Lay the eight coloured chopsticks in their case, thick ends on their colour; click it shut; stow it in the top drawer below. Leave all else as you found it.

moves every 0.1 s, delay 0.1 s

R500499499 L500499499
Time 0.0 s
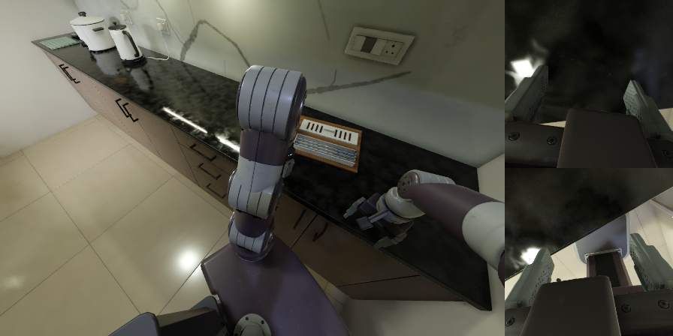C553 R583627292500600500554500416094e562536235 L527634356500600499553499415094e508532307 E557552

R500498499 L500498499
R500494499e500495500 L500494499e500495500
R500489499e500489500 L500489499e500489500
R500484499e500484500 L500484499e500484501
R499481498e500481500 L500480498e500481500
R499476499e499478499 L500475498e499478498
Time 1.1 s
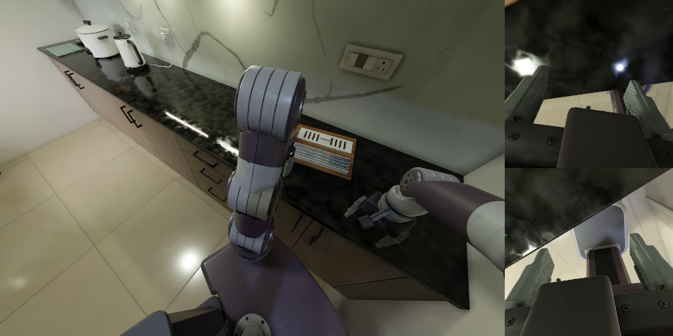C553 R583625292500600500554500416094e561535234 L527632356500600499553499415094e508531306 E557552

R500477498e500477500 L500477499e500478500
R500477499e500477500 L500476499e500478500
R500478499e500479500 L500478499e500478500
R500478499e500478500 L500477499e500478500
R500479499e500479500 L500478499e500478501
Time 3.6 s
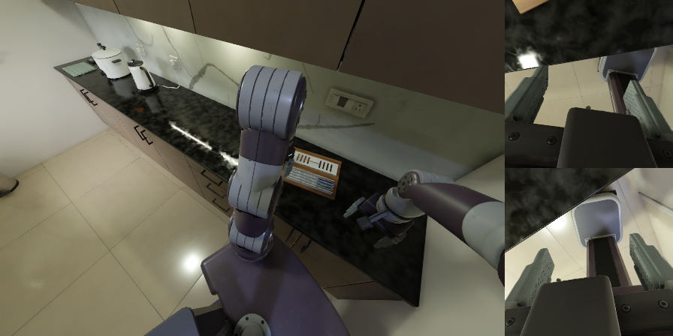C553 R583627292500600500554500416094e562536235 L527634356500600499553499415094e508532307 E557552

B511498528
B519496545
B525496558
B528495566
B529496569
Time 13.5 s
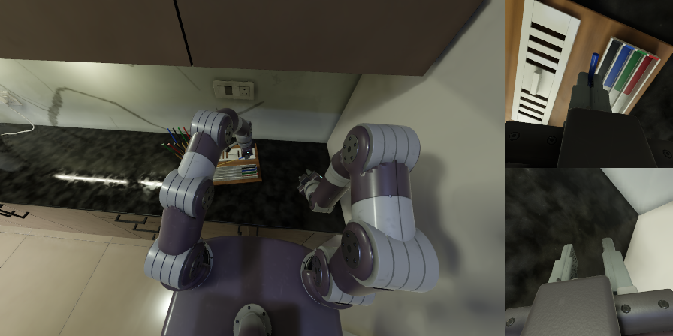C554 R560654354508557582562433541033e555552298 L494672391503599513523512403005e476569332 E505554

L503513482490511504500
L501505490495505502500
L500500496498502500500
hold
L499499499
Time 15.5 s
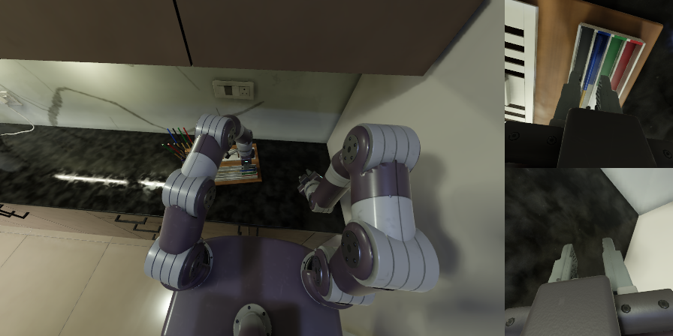C555 R560654354508557582562433541033e554552298 L492678384502600508518507402034e478573333 E505554

L470469492520475490500
L470474492520475489500
L474480494518478489500
L477484495516481490500
L477486495515482491500
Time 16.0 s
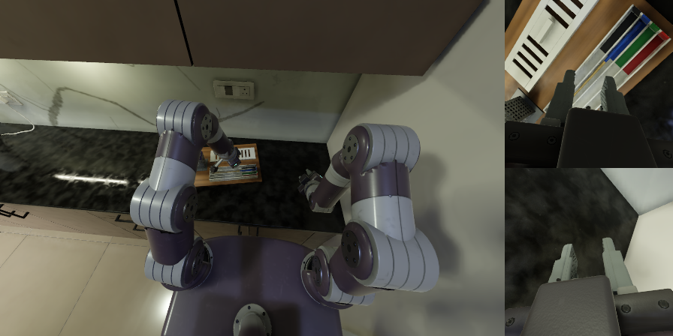C554 R560654354508557582562433541033e555552299 L478665381508590544560530426034e468554320 E505554

L473484494517480489500
L469483493520478487500
L467483492522478485500
L467484493522478485500
L466485494522479484500
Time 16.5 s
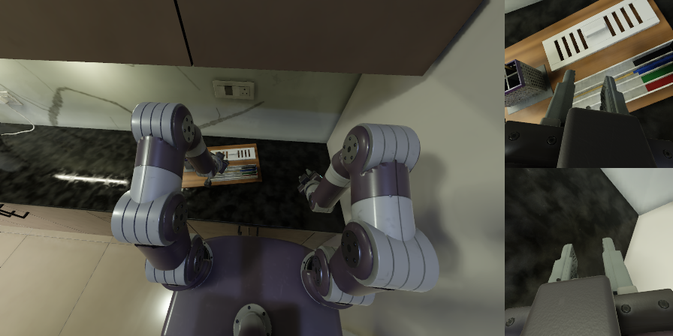C554 R560654354508557582562433541033e555552299 L463656378505568573588531465034e460551314 E505554

L465486493523479484500
L464486493525480484500
L462487493525481484500
L460488493526483484500
L459489493527483484500
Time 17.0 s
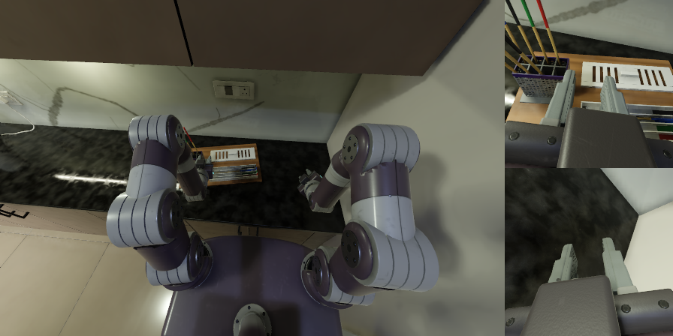C554 R560654354508557582562433541033e555552299 L444649374489533594599508509034e452560317 E505554

L458490494526485486500
L459492495524487488500
L465494496520489491500
L474496497514492494500
L486498499507496497500
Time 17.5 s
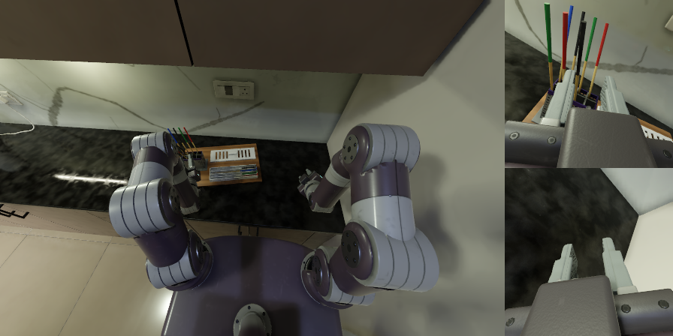C554 R560654354508557582562433541033e555552299 L425645372471498596593478528034e442577322 E505554

Le506505474
Le508502474
Le509501474
L500499499
Le509501474
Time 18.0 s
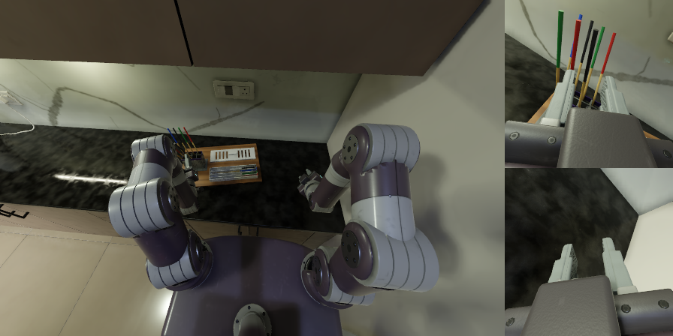C554 R560654354508557582562433541033e555552299 L423645372469495595592476529034e440579321 E505554

hold
Le508501479
Le506502482
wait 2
L497496506501500500482
L494492513501500501500
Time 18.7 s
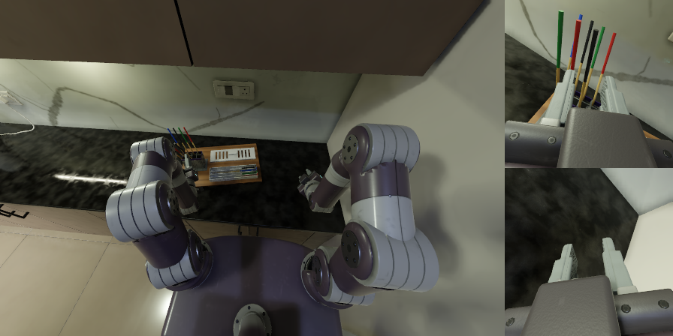C554 R560654354508557582562433541033e555552299 L423645372469496595592476530034e441579319 E505554

L491491518
L491492519
L493494517
L495497514500500501500
L496498511
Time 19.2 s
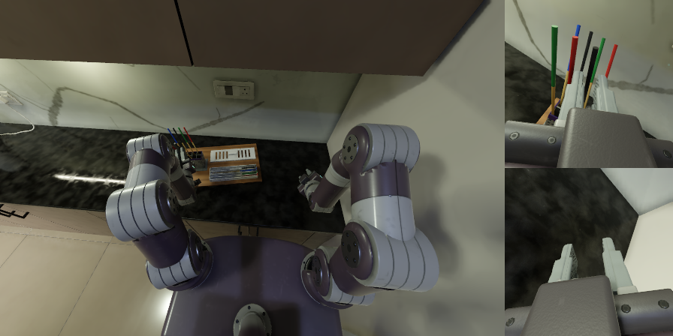C554 R560654354508557582562433541033e555552299 L419642381469494595593476529016e439577320 E505554

L498498507500500500484
L499498503
hold
L500499499
L500496499
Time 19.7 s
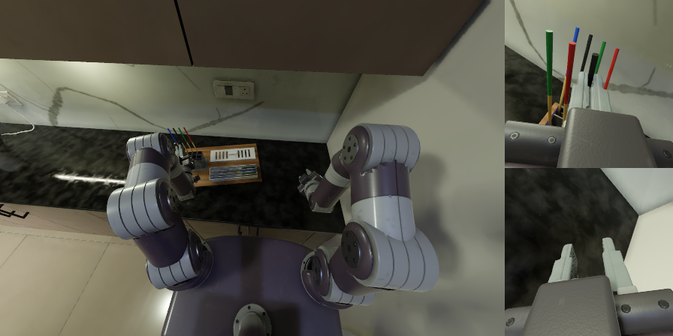C554 R560654354508557582562433541033e555552299 L417642385469494595593477529005e439577321 E505554

L499482497
L497464494500499500500
L496446492500498500500
L497436495499498501500
L506444512490502505500
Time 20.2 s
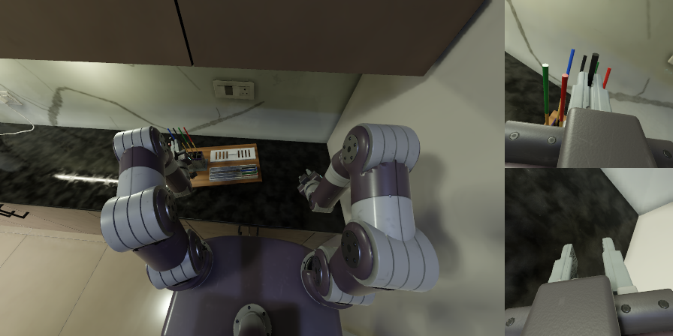C554 R560654354508557582562433541033e555552299 L416629383467495594592477531005e441565314 E505554

L517460532480506509500
L529480542474510512500
L537494543473513514500
L544505538473516514500
L548511534474518514500
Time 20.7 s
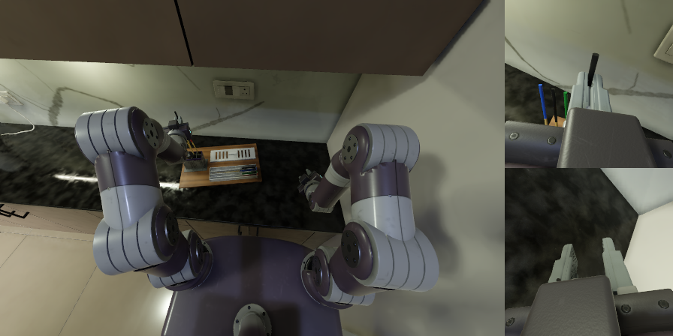C554 R560654354508557582562433541033e555552299 L426612399477521595597501523005e449545302 E505554

L551516527475519514500
L554520522476520515500
L556524515478521515500
L557528510479522514500
L557535503479523514500
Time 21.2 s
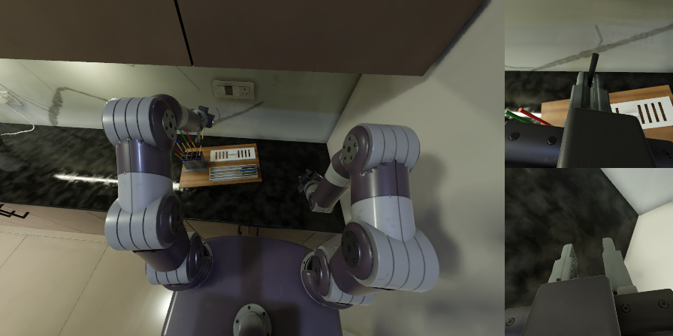C554 R560654354508557582562433541033e555552299 L452621412497557582594529483005e456546309 E505554

L556541497480523514500
L553548491480524514500
L548553487481524513500
L541557482481525513500
L535558477480525512500
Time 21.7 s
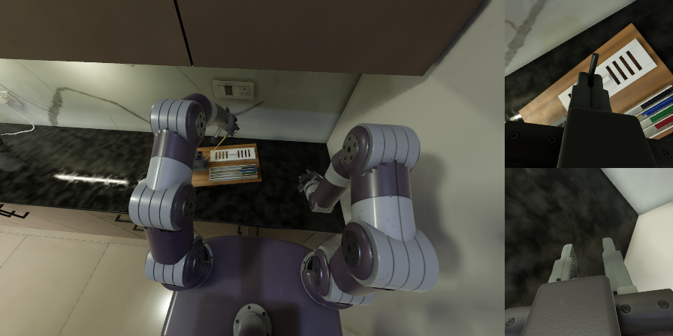C554 R560654354508557582562433541033e555552299 L479643410508584554569535436005e465555322 E505554

L528555473480524511500
L521551471480524510500
L515543470480523508500
L511534470481521506500
L506521475486517505500
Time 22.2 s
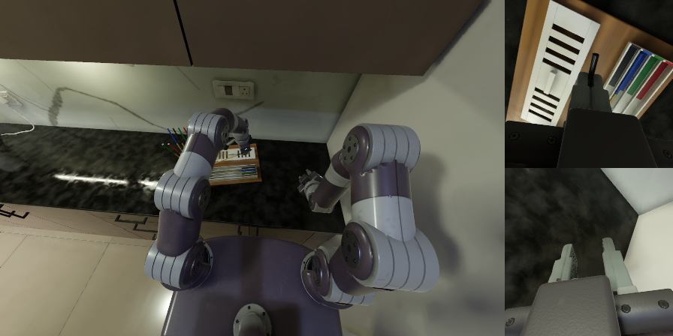C554 R560654354508557582562433541033e554552298 L492670397506598518527515405005e475572333 E505554

L503512482490511503500
L501504490494506502500
hold
L499499499500500500500
hold
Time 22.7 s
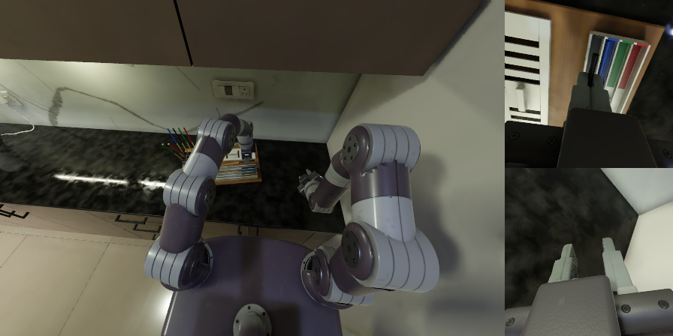C554 R560654354508557582562433541033e555552298 L494677389502600500509500400005e477578335 E505554

hold
L500499499
hold
L500504499
L499514499500499500500
L499519499
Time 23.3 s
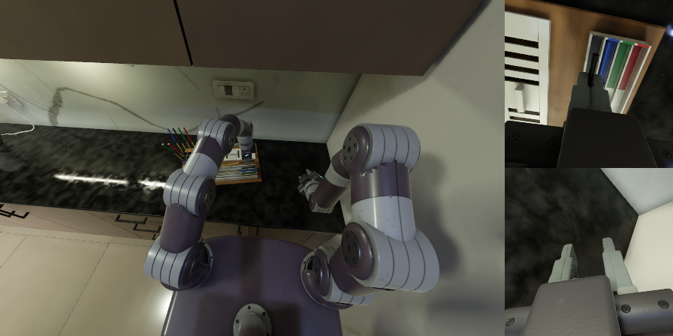C554 R560654354508557582562433541033e555552299 L494678389502600500509500400005e477578336 E505554

L500517499
L500510499500500500510
L500504499
Le501497502
hold
